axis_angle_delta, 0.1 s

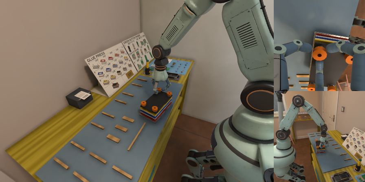R 394 -109 94, 1 0 -100, -87 49 -1, 35, tips 0 -26 133, 22 12 132, -22 13 132. Base. Camera 160 536 575, 43 -70 -58, -87 -49 -5

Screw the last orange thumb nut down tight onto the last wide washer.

position: 0.0 0.0 0.0; rotation: -0.21 -0.12 0.97 0.2; thumb: 0.0 0.0 0.0; index: 0.0 0.0 0.0; middle: 0.0 0.0 0.0
